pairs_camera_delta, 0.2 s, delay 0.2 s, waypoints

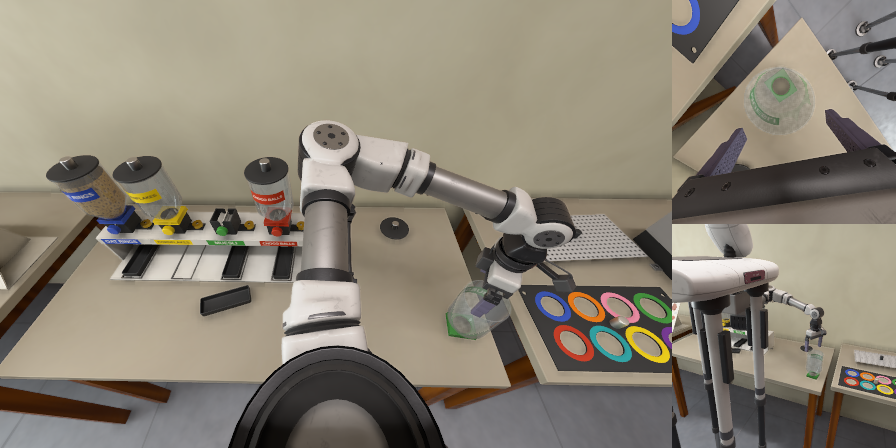R 331 147 574, -1 67 75, -51 64 -58, 110. Base. Head 1 49. Camera 731, 0 -66 -75

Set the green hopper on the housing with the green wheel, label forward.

position x=+0 y=+3 z=+4 rotation rx=+0.0 ry=+0.2 rz=-0.2 | base forward=+0 left=+0 turn_left=+0.0 | head pan=+0.8 tilt=-0.2
